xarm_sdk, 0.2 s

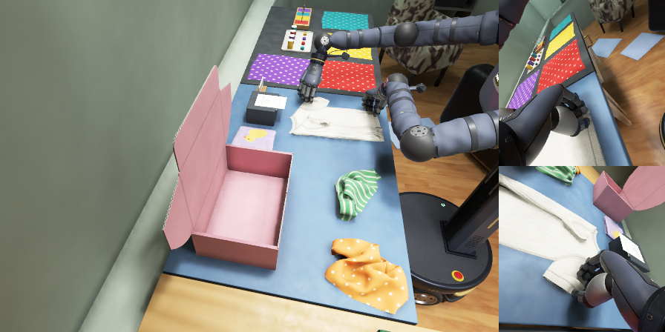R 673 -168 816, 0 0 -100, 21 98 0, 26, tips 15 23 124, 21 65 125, 4 64 125, -12 64 121, -28 65 109. L 415 -135 816, 1 -1 -100, -22 97 -1, 9, tips 15 -35 124, 21 -59 125, 4 -59 125, -12 -60 121, -28 -59 110. Base. Camera 654 964 1588, 17 -66 -73, -97 -24 -1
right.set_servo_cartesian([672.6, -168.2, 816.0, -179.9, 0.0, 168.0])
right.set_gripper_position(228)
right.move_thumb(14.8, 23.5, 124.4)
right.move_index(21.0, 64.6, 125.2)
right.move_middle(4.1, 63.9, 125.2)
right.move_ring(-12.2, 64.4, 121.4)
right.move_little(-27.8, 65.4, 109.0)
left.set_servo_cartesian([414.7, -135.3, 815.7, -179.5, 0.2, -167.1])
left.set_gripper_position(80)
left.move_thumb(14.9, -35.1, 124.2)
left.move_index(20.9, -59.4, 125.3)
left.move_middle(3.7, -58.8, 125.1)
left.move_ring(-12.2, -60.3, 121.2)
left.move_little(-27.5, -58.6, 109.7)
base.move(0.0, 0.0, 0.0)

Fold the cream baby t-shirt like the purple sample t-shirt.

right.set_servo_cartesian([673.0, -165.1, 811.8, -179.9, -0.1, 168.0])
right.set_gripper_position(147)
right.move_thumb(14.9, 27.9, 124.3)
right.move_index(21.0, 60.1, 125.2)
right.move_middle(4.1, 58.9, 125.2)
right.move_ring(-12.2, 59.6, 121.4)
right.move_little(-27.8, 60.4, 109.0)
left.set_servo_cartesian([414.5, -132.4, 813.0, -179.5, 0.1, -167.1])
left.set_gripper_position(9)
left.move_thumb(14.8, -39.0, 124.3)
left.move_index(20.9, -54.4, 125.3)
left.move_middle(3.7, -53.8, 125.1)
left.move_ring(-12.2, -56.3, 121.2)
left.move_little(-27.5, -52.5, 109.2)
